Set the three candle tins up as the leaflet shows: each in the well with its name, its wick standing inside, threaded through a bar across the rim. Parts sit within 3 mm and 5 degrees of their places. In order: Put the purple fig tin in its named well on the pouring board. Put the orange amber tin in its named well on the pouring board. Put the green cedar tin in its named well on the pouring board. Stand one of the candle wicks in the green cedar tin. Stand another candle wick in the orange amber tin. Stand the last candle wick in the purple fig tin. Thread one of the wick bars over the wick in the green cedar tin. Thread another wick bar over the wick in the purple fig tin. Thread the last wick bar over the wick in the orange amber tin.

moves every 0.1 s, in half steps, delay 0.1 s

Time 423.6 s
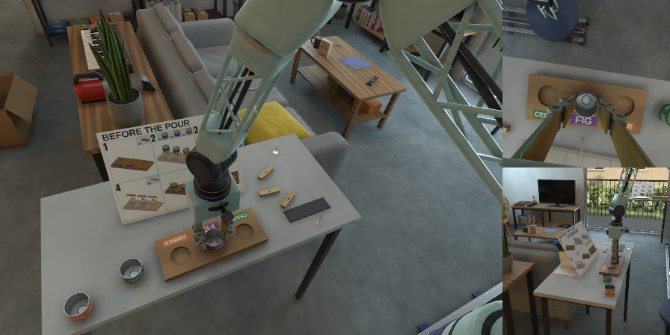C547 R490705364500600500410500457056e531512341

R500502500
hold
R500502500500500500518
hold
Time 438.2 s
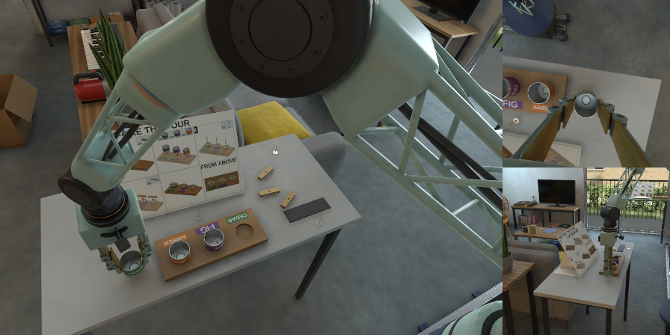C547 R440693342499600501410499457056e515520318

R589454541
R599472547
R602488548
R605494549
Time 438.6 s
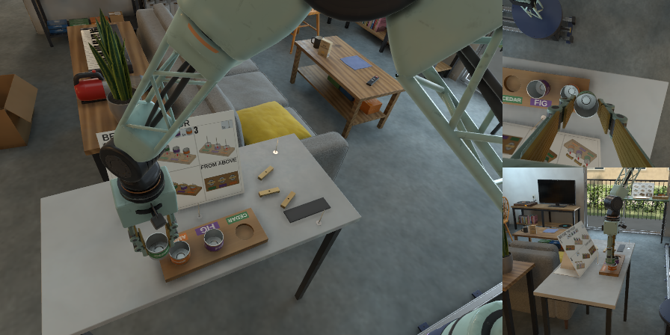C547 R457686350498600500410498456056e525509322

R603496550
R602496548
R604494547
R605494549
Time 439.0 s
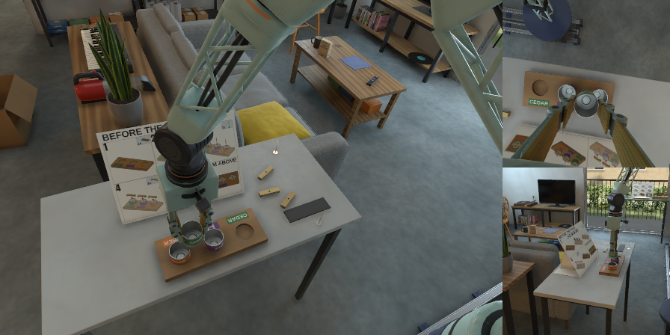C547 R481685361498600500410498456056e538500333

R605498549
R602502548
R599512547
R594528546
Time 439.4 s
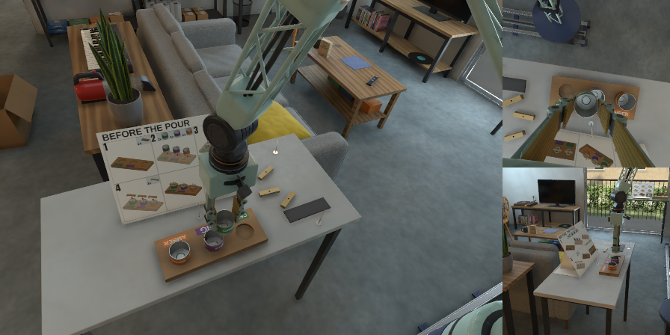C547 R500685370498600500410498456056e546496339

R572552534
R547566521
R520560508
R505540502
